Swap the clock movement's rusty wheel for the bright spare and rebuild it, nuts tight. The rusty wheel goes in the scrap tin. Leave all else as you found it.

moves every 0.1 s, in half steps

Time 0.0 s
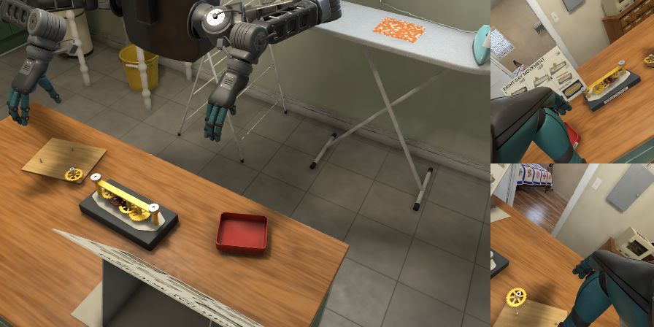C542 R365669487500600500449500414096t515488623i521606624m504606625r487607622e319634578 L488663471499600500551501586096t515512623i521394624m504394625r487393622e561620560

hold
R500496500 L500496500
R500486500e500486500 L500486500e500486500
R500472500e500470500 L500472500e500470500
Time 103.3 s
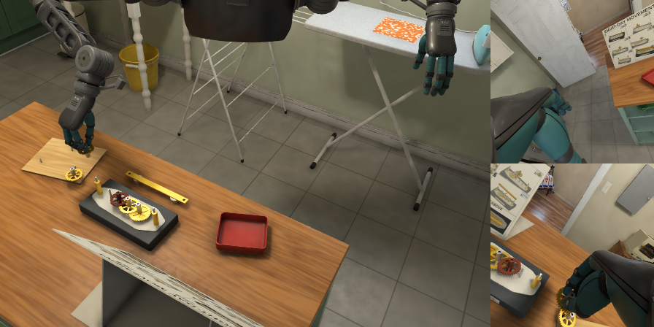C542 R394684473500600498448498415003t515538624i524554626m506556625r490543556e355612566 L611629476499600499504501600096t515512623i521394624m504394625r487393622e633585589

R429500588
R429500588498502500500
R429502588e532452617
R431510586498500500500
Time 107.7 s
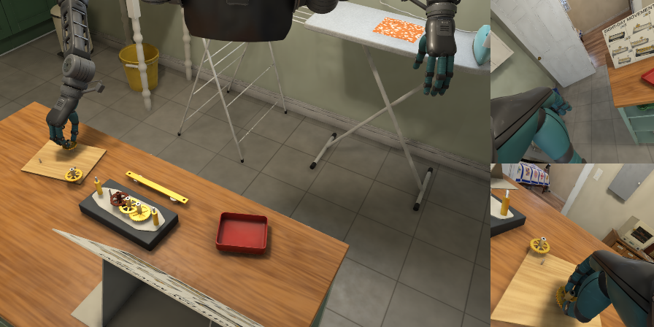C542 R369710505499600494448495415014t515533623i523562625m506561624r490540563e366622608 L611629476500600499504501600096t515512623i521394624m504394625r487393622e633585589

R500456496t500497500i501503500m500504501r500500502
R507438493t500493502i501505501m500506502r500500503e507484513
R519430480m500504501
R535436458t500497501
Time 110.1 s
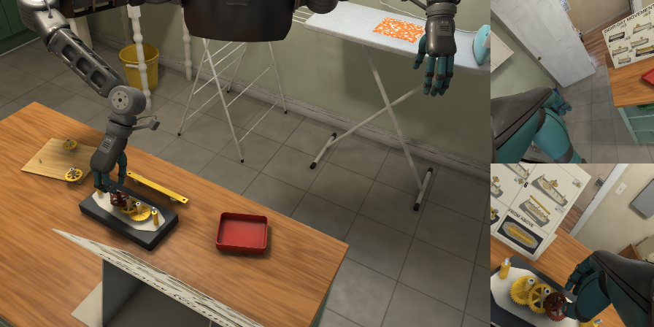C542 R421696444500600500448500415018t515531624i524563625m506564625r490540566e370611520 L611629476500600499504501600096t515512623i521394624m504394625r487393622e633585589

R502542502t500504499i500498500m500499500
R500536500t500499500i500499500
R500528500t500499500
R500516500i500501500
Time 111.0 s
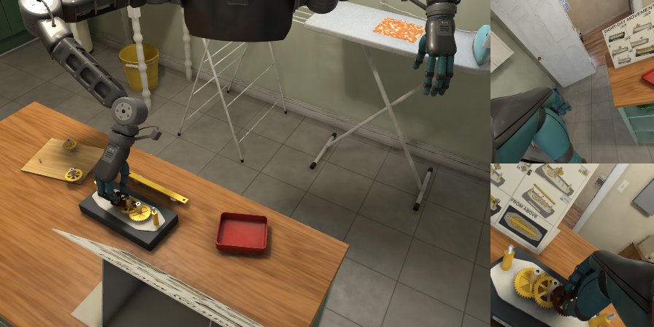C542 R421703444500600500448500415012t515534624i524560625m506560625r490540566e371614518 L611629476500600499504501600096t515512623i521394624m504394625r487393622e633585589

Rt500504500i500495500m500495500
Ri500495500
Rt500504500i500499500m500495500
Rt500501499i499498499m500499499
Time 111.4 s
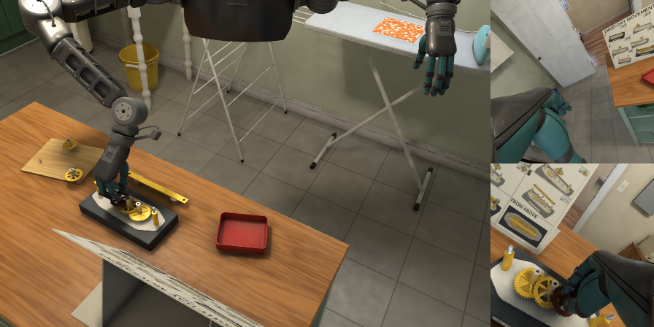C542 R421703444500600500448500415006t515536625i524557626m506556626r490540566e371614518 L611629476500600499504501600096t515512623i521394624m504394625r487393622e633585589

Rt500506498i499496499m500498499r500500499
Rr500500497
hold
R500498500m500497499r500500497
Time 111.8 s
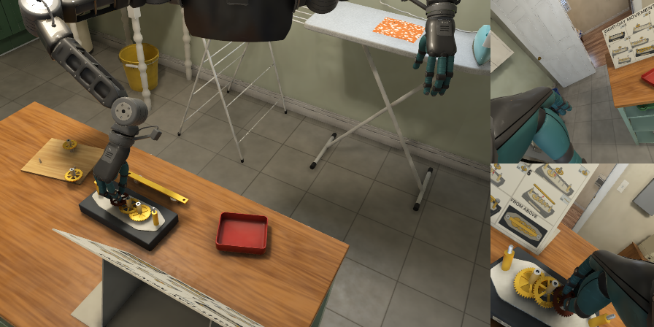C542 R421703444500600500448500415004t515537624i524556626m506556625r490540563e371614518 L611629476500600499504501600096t515512623i521394624m504394625r487393622e633585589

R500488500t501505499r500500497
R500476500t501506499i499495499
R500468500e498480502
R500466500t501506498i498495498r500501498e496480503
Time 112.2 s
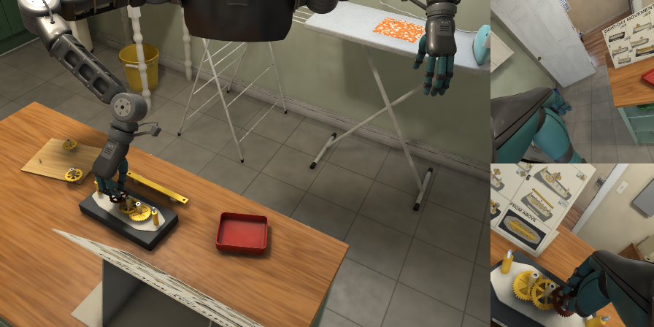C542 R421700444500600500448500415004t515537624i525556626m507555625r490540561e371612519 L611629476500600499504501600096t515512623i521394624m504394625r487393622e633585589

R500466500t501507498
R500468500i498495498m500497499r500501498
R500470500t501509497i499494498r500501498
R500472500
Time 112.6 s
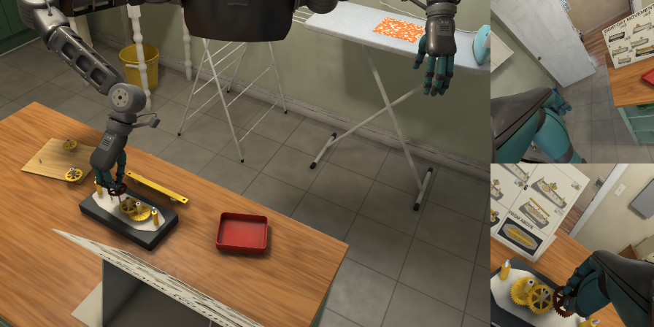C542 R421693444500600500448500415004t515537624i524556626m507555625r490542558e370610520 L611629476500600499504501600096t515512623i521394624m504394625r487393622e633585589

R500484500m499497498r500501498
hold
hold
hold
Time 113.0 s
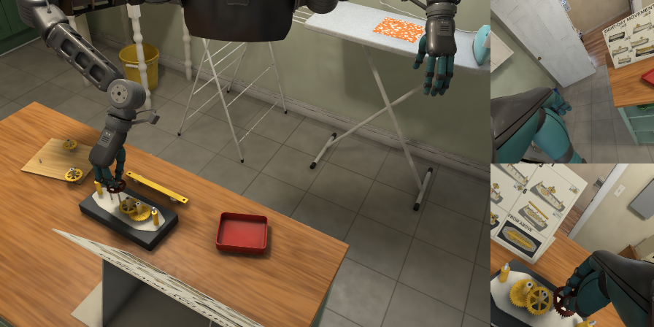C542 R421691444500600500448500415002t515538624i524555626m506555625r490543556e369609521 L611629476500600499504501600096t515512623i521394624m504394625r487393622e633585589

R504482500
R512464497500498500500
R544464489500492500500
R576478485500486500500
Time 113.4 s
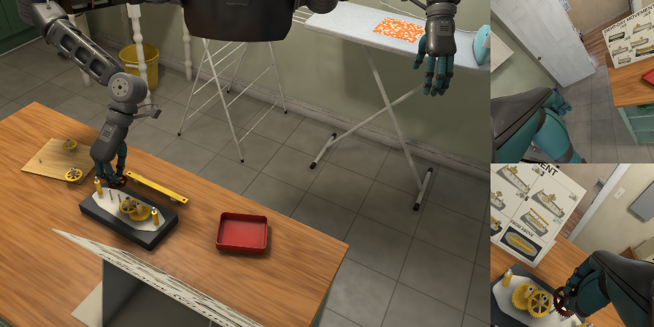C542 R425686443500600500450500414002t515538624i524555626m506555625r490543556e370607520 L611629476500600499504501600096t515512623i521394624m504394625r487393622e633585589

R603488480498480500500
R610496477498478500500e554494440
R612500475498478500500e566496435
R614500477496478500500e566498441
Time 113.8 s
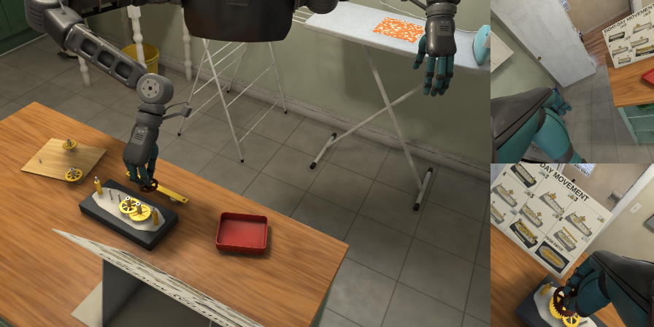C542 R446685438500600499463499407002t515538624i524555626m506555625r490543556e382606507 L611629476500600500504500600096t515512623i521394624m504394625r487393622e633585589

R614498477496478498500
R614500477498478498500
R614500475498478498500
R614500477496478500500
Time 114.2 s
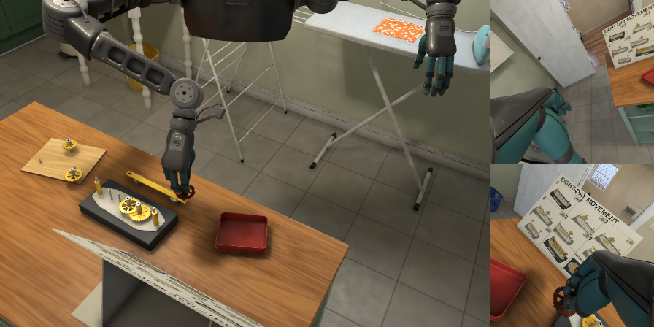C542 R470685433502600497478498402002t515538624i524555626m506555625r490543556e396607497 L611629476500600500504500600096t515512623i521394624m504394625r487393622e633585589

R612498477496478500500
R612500477498478498500
R603512478498480498500
R593528481498482498500
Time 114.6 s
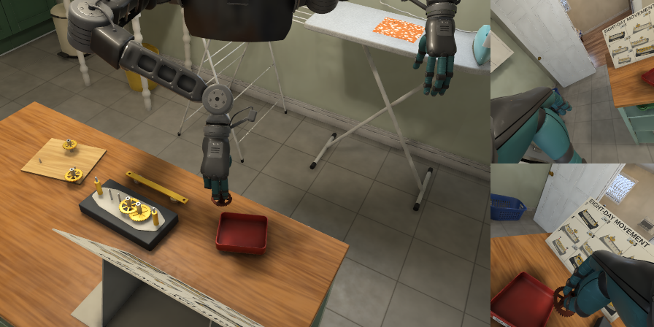C542 R493685429503600496493497400002t515538624i524555626m506555625r490543556e413610489 L611629476500600500504501600096t515512623i521394624m504394625r487393622e633585589

R570546486498486498500
R546560489498492498500
R521558494498496500500
R508544499
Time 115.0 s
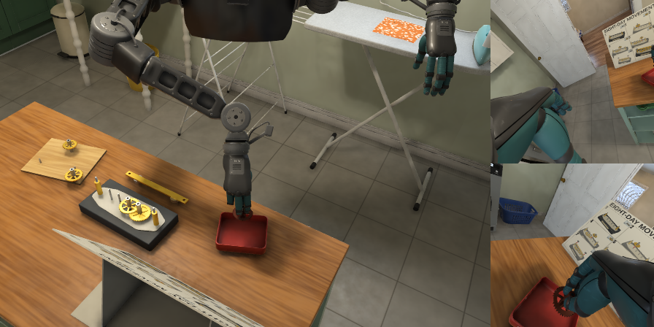C542 R504696426504600496500496400002t515538624i524555626m506555625r490543556e423617487 L611629476500600500504500600096t515512623i521394624m504394625r487393622e633585589

R500524500
hold
hold
hold
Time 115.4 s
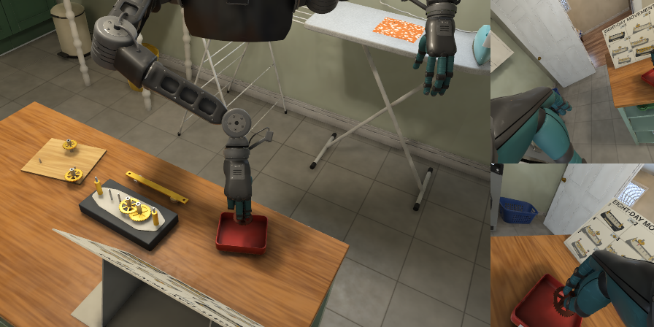C542 R504699426503600496500496400002t515538624i524555626m506555625r490543556e424619487 L611629476500600499504501600096t515512623i521394624m504394625r487393622e633585589

R500514498
R500528498500500498500
R500542498
R500542498498500498500
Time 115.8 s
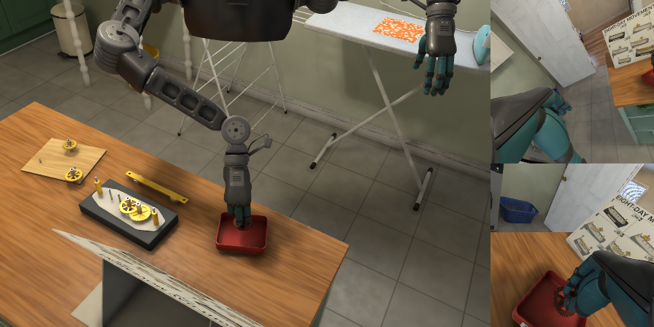C542 R504705426504600496500496400002t515538624i524555626m506555625r490543556e425621488 L611629476500600499504501600096t515512623i521394624m504394625r487393622e633585589

R500538498
R500528498
R500520500
R500514500t501507498r500501500
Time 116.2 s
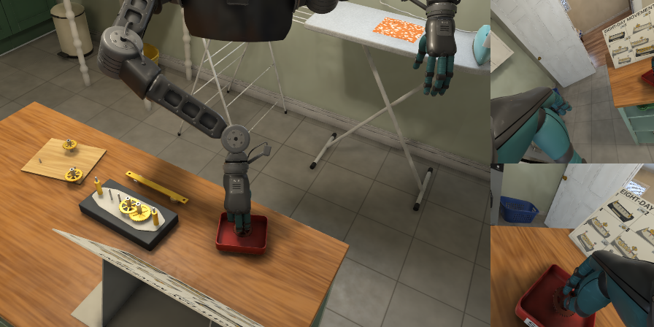C542 R504711426505600495500495400002t515538624i524555626m506555625r490543556e426625488 L611629476500600499504501600096t515512623i521394624m504394625r487393622e633585589

R500508500t501503499i499499499m500500499r500500502
Rt500496500i500505499m501506500r500498506
Rt500491501i500509500m501509501r500499507
Rt500490501i500509500m501509501r500499506
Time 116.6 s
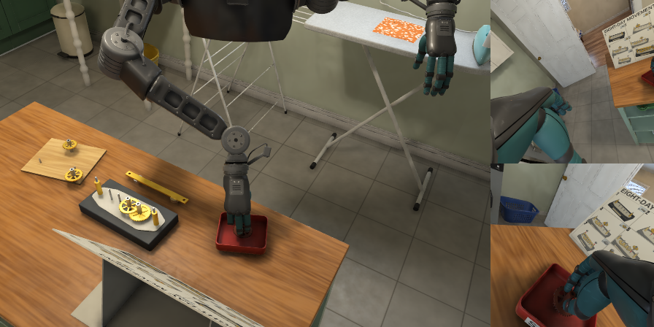C542 R504712426505600495500495400015t515532624i524562625m506562625r490541562e426626488 L611629476500600499504501600096t515512623i521394624m504394625r487393622e633585589

Rr500499505
Rt500498500i499502500m500502500
hold
hold
hold
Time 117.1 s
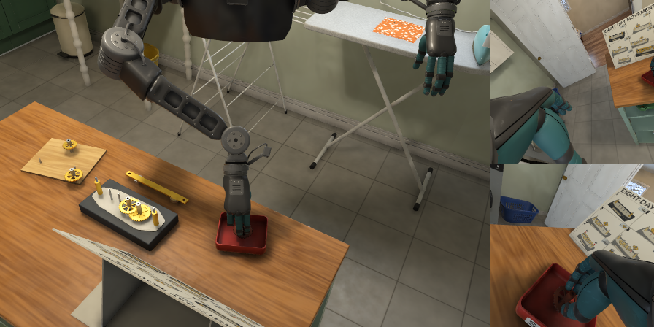C542 R504712426505600495500495400022t515528625i523566626m507566625r490540566e426626488 L611629476500600499504501600096t515512623i521394624m504394625r487393622e633585589

R500480500
R498458500
R494438499
R485430506500502500500t500499500i500501500m500501500
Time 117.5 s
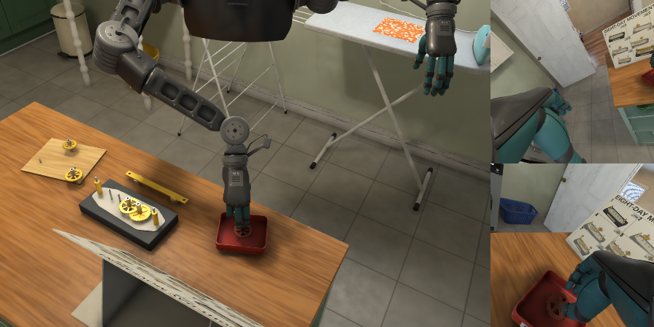C542 R503703426505600495500495400022t515528625i523566626m507566625r490540566e424622488 L611629476500600499504501600096t515512623i521394624m504394625r487393622e633585589

R462432514500506502500
R437442523502508502500
R414464532502510500500
R399484538502512500500
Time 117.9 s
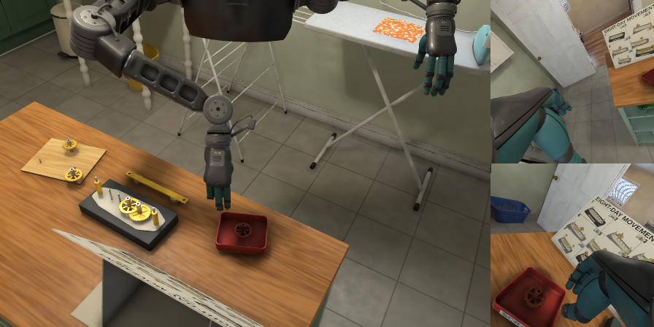C542 R489692431504600495494495400024t515528625i523567626m507567625r490540566e411614490 L611629476499600499504501600096t515512623i521394624m504394625r487393622e633585589

R388498541502514502500e411478534
R388500541504516502500
R386500541504516502500
R386502543504514500500
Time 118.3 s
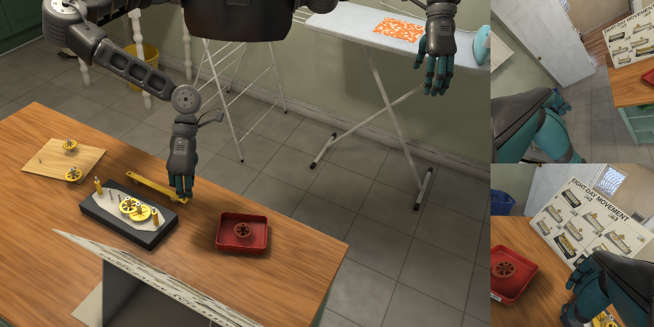C542 R466692440503600496483496401024t515528625i523567626m507567625r490540566e393610498 L611629476499600499504501600096t515512623i521394624m504394625r487393622e633585589

R386500543502514500500
R388500541502514502500
R388500541502514502500
R388500541502516502500
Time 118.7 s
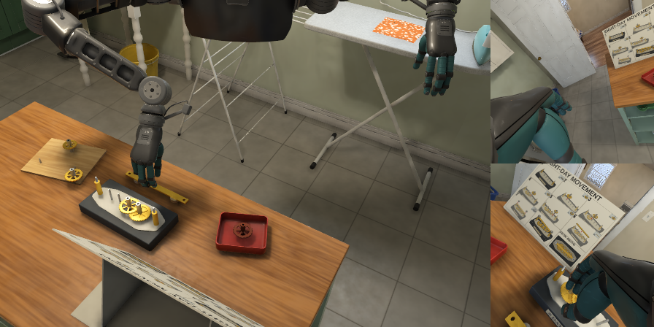C542 R443692449502600496473497404024t515528625i523567626m507567625r490540566e376610513 L611629476499600499504501600096t515512623i521394624m504394625r487393622e633585589

R386502541504516500500
R388502541504514500500
R388502541502514500500e448498598
R388500543502514502500
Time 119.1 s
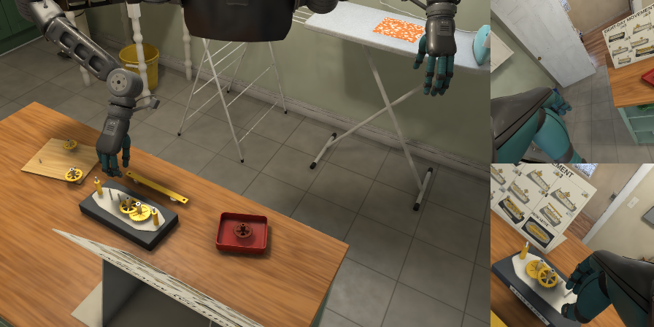C542 R419692457501600498463498407024t515528625i523567626m507567625r490540566e363610532 L611629476499600499504501600096t515512623i521394624m504394625r487393622e633585589

R388500541502514502500
R386500541502516500500
R386500541502516500500
R388502541502514500500
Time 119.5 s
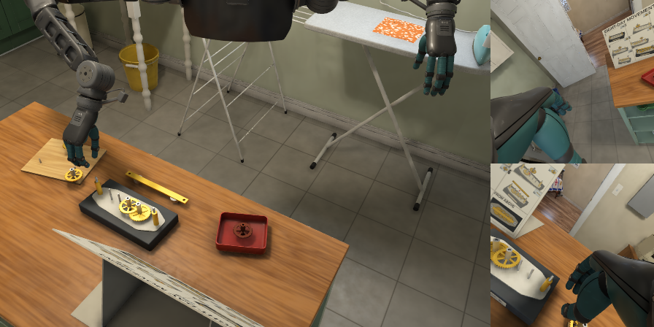C542 R396692466501600499454499411024t515528625i523567626m507567625r490540566e356613555 L611629476499600499504501600096t515512623i521394624m504394625r487393622e633585589

R399512538502512500500
R412522532502512500500
R443532519
R475536509
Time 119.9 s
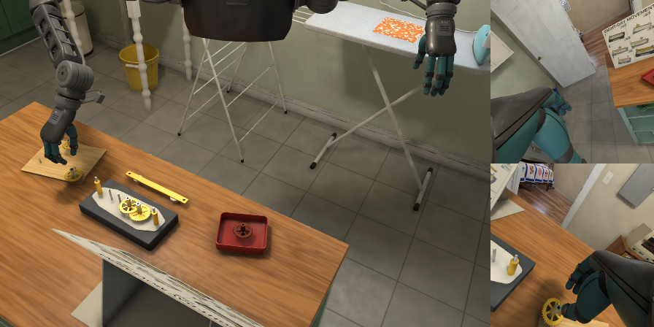C542 R381697472501600500448501415024t515528625i523567626m507567625r490540566e355615569 L611629476499600499504501600096t515512623i521394624m504394625r487393622e633585589

R496524502
R500508500
R498500500500502502500
hold
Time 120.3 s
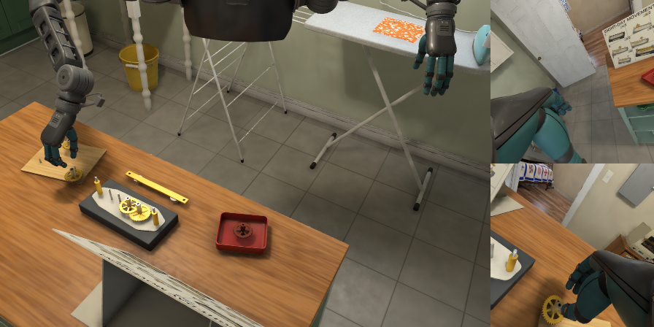C542 R380699472500600500447500415024t515528625i523567626m507567625r490540566e355615568 L611629476500600499504501600096t515512623i521394624m504394625r487393622e633585589

hold
R502518502t500501500i500498500m500499500
R503534504t500506498i500497499m500497499r500500499
R503542504t500503500i500497500m500496500r500500499
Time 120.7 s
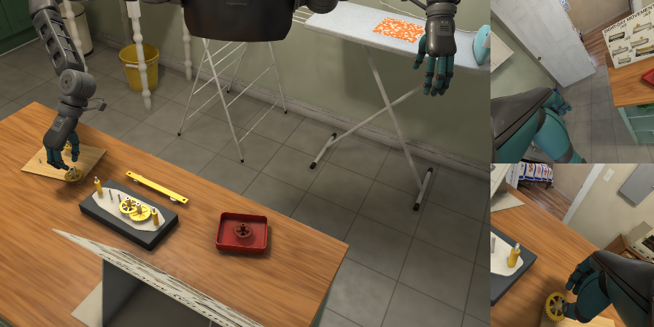C542 R381704472500600500447500415019t515531624i523564625m507565625r490540566e355615566 L611629476500600499504501600096t515512623i521394624m504394625r487393622e633585589

R504538502t500504499m500498499
R502534500t501506498i500497499m500498499r500500497
R500528500t500501500i500499500m500499500r500500501
R500516500t500503500i500498500m500497500r500500499
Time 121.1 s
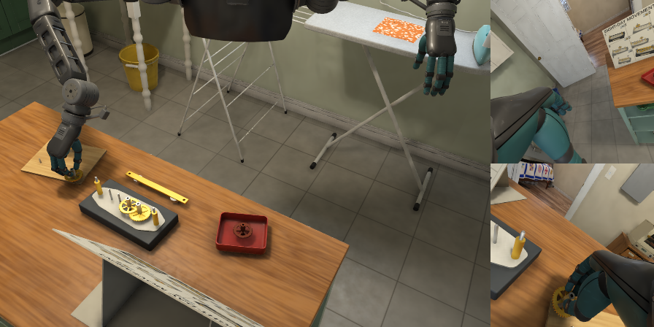C542 R381710472500600500448500415013t515534623i523562625m507562625r490540565e355615562 L611629476500600499504501600096t515512623i521394624m504394625r487393622e633585589

Rt500504499i500498499r500500497
Rt500497501i500501500m500501501r500500501
R500500500t500500502i500497501m500497501
Ri500498501m500496501
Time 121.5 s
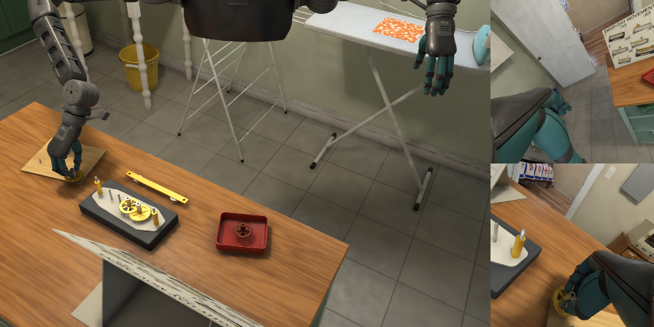C542 R381710472500600500447500415011t515534625i523560626m507560626r490540566e355615562 L611629476500600499504501600096t515512623i521394624m504394625r487393622e633585589

Rt500504500i500495500m500495500
Rt500506500i500494500m500494500
Rt500506500m500494500
Rt500503499i500499499m500498499
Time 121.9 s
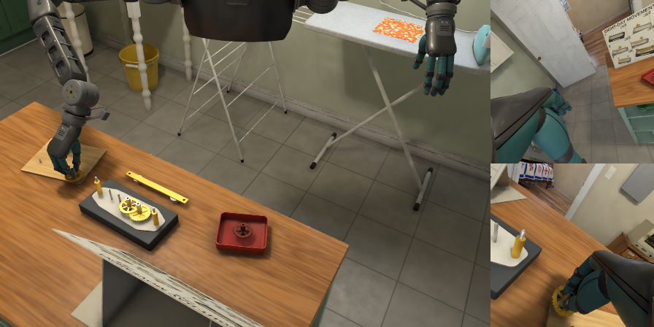C542 R381710472500600500447500415004t515537626i524556626m507555627r490540566e355615562 L611629476500600499504501600096t515512623i521394624m504394625r487393622e633585589

Rt500508496i499498498m499497497r500500499
Rt501511496i499497498r500500497
Rt501510497m499496498
Ri499495498m500495498r500500497
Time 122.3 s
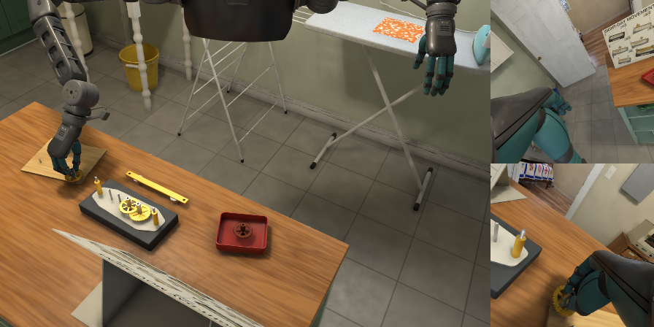C542 R381710473500600500447500415003t515539624i524557625m506556625r490540563e355615562 L611629476500600499504501600096t515512623i521394624m504394625r487393622e633585589

R500498500i499494498r500500497
R500486500
R500472500m500496498r500500497
R500464500
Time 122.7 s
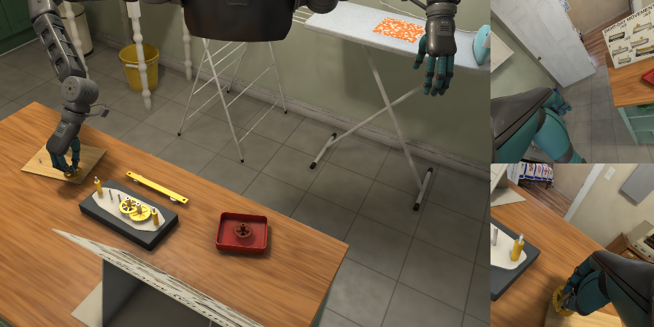C542 R381707473500600500447500415003t515538625i524557625m506555625r490540560e355615564 L611629476500600499504501600096t515512623i521394624m504394625r487393622e633585589

R500468500r500501497
R500480498
hold
Rr500501499
hold
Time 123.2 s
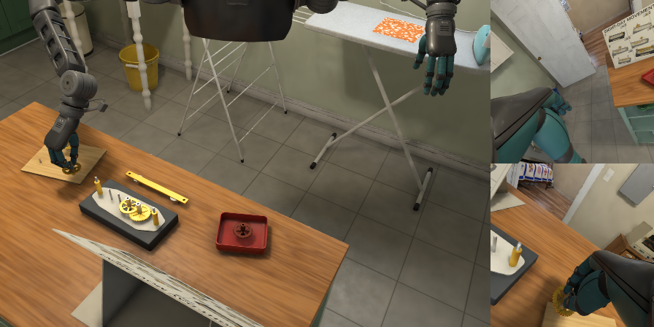C542 R381703472500600500447500415003t515538625i524556625m506555625r490542557e355615566 L611629476500600499504501600096t515512623i521394624m504394625r487393622e633585589

R500496502
R500480500r500501499
R500460500
R505442495
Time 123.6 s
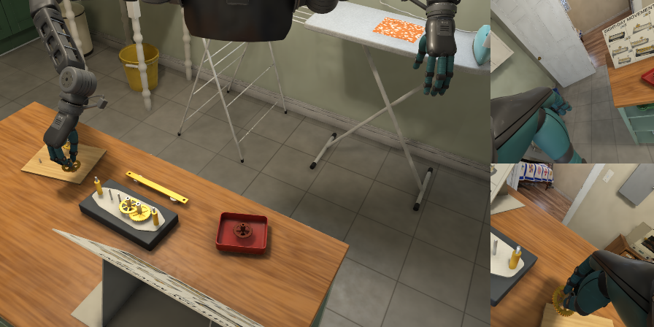C542 R381700472500600500448500415003t515538625i524556625m506555625r490543556e355615568 L611629476500600499504501600096t515512623i521394624m504394625r487393622e633585589

R513432490
R535432474
R555444460
R577464445
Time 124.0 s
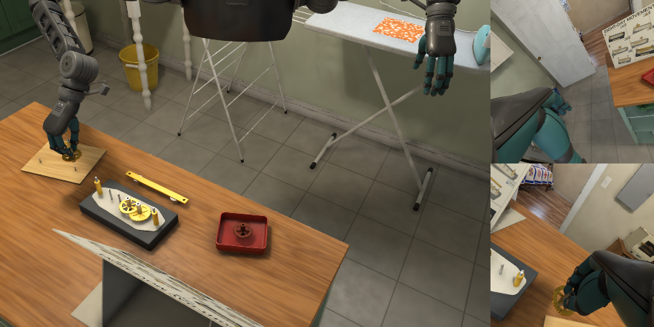C542 R388687468500600500447500415003t515538625i524556625m506555625r490543556e355614564 L611629476500600499504501600096t515512623i521394624m504394625r487393622e633585589

R588484436
R595498431
R597502431
R592500437500498500500
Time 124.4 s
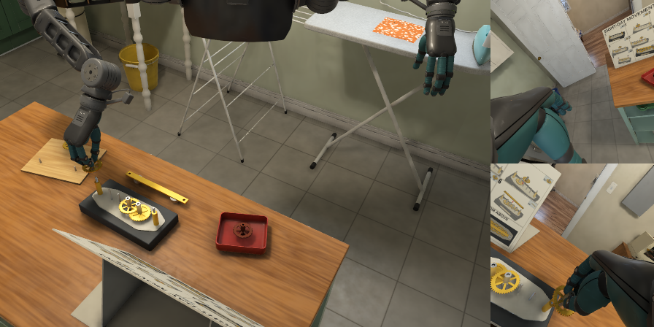C542 R406685454500600500447500415003t515538625i524556625m506555625r490543556e359612540 L611629476500600500504500600096t515512623i521394624m504394625r487393622e633585589

R584500442
R564500455
R542500471
R520500486e513496477
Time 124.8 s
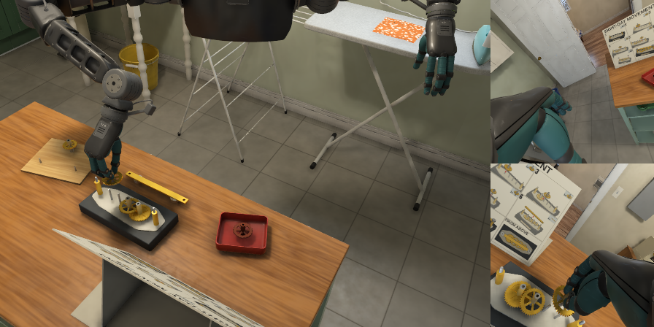C542 R420685445500600500448500415003t515538625i524556625m506555625r490543556e367611524 L611629476500600499504501600096t515512623i521394624m504394625r487393622e633585589

Re503494490
hold
hold
R500514500
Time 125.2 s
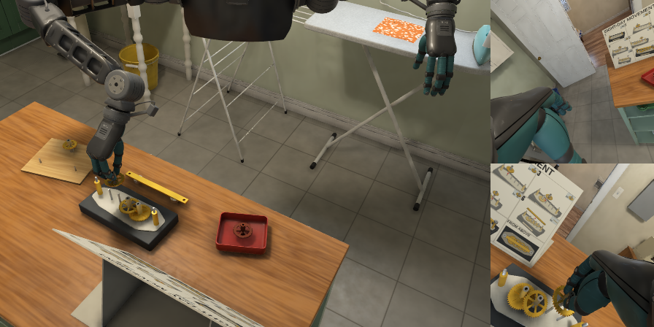C542 R421685444500600500448500414003t515538625i524556625m506555625r490543556e368611523 L611629476500600499504501600096t515512623i521394624m504394625r487393622e633585589

R500526498
R500534500
R500532500
R500526500
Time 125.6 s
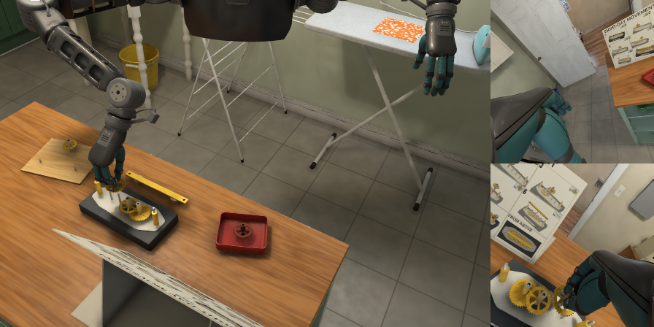C542 R421691444500600500448500414003t515538625i524556625m506555625r490543556e368613522 L611629476500600499504501600096t515512623i521394624m504394625r487393622e633585589

R502518498
R500514500
R500514500
hold
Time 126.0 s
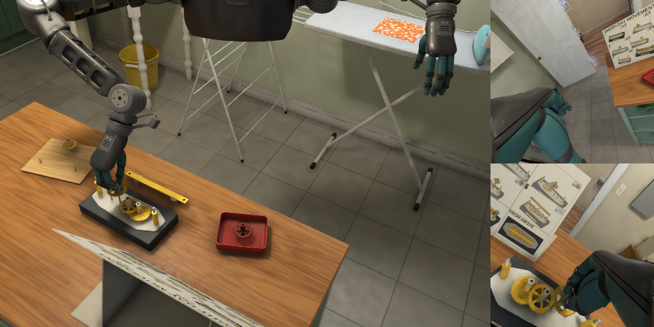C542 R421695444500600500448500414003t515538625i524556625m506555625r490543556e369614521 L611629476500600499504501600096t515512623i521394624m504394625r487393622e633585589

hold
hold
R500512500
R500526500
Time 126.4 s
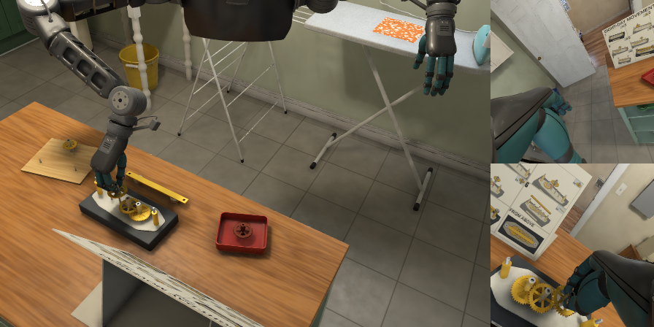C542 R421697444500600500448500414003t515538625i524556625m506555625r490543556e369615521 L611629476500600499504501600096t515512623i521394624m504394625r487393622e633585589

R500534500
R500532500
R500526500
R500520500t501507498i499496499m500497499
